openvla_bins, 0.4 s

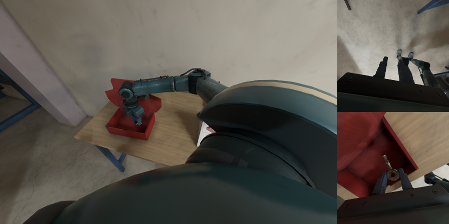R -177 52 631, 0 70 71, 80 43 -42, 33. L -446 383 226, 0 69 72, 69 -52 49, 29. Base. Head -46 46. Camera 602, 0 -69 -72

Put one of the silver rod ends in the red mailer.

129 162 162 128 128 128 66 128 128 128 128 128 128 66 128 128 128 128 128
